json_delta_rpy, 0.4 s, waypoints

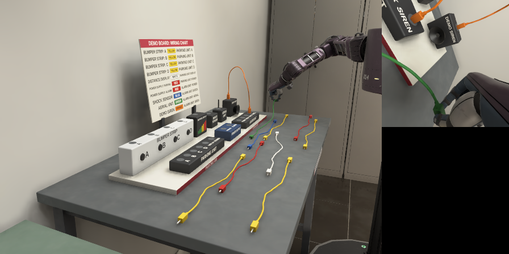R 294 -513 100, -26 -40 -88, 86 -50 -3, 2, tips 12 28 104, 13 48 105, 6 37 55, -8 33 49, -18 33 45. Base. Camera 840 1109 396, -6 -96 -26, -100 6 -1

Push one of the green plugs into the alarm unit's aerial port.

{"arm": {"position": {"x": 22.6, "y": 83.9, "z": 36.9}, "rotation": {"roll": 13.3, "pitch": -7.6, "yaw": -1.2}, "grip": 0.00, "thumb": {"thumb_x": 1.2, "thumb_y": 13.8, "thumb_z": -4.6}, "index": {"index_x": 2.1, "index_y": -13.0, "index_z": -4.8}, "middle": {"middle_x": 0.0, "middle_y": 0.0, "middle_z": -1.7}, "ring": {"ring_x": 0.0, "ring_y": 1.0, "ring_z": -1.7}, "little": {"little_x": 0.0, "little_y": 1.0, "little_z": -0.9}}, "base": {"forward": -0.1, "left": -0.2, "turn_left": 0.0}}
